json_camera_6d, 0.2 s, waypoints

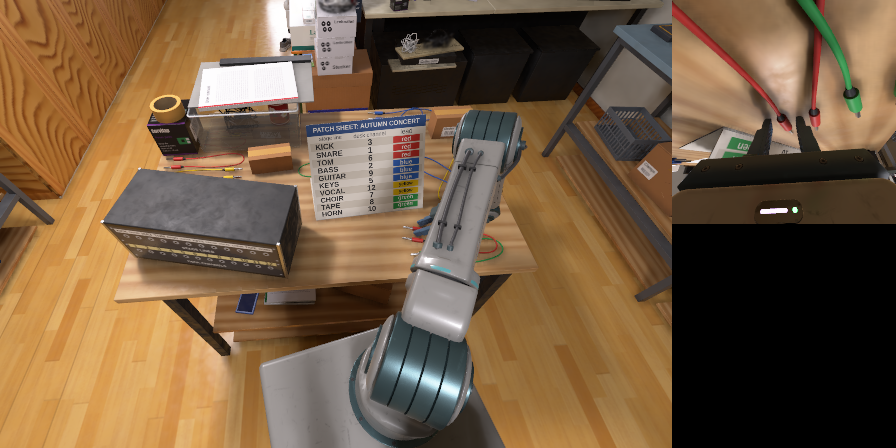R 266 12 1045, -57 27 78, -39 75 -54, 33. Base. Head -17 54. Camera 1609, 0 -59 -81
{"arm": {"position": [0.266, 0.012, 1.045], "rotation": [0.727, 0.610, 0.316, -0.390, 0.745, -0.541], "gripper": 0.033}, "base": [0.000, 0.000, 0.000], "head": [-0.293, 0.943]}

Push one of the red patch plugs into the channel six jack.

{"arm": {"position": [0.266, 0.013, 1.047], "rotation": [0.731, 0.609, 0.308, -0.390, 0.743, -0.544], "gripper": 0.006}, "base": [0.000, 0.000, 0.001], "head": [-0.293, 0.943]}
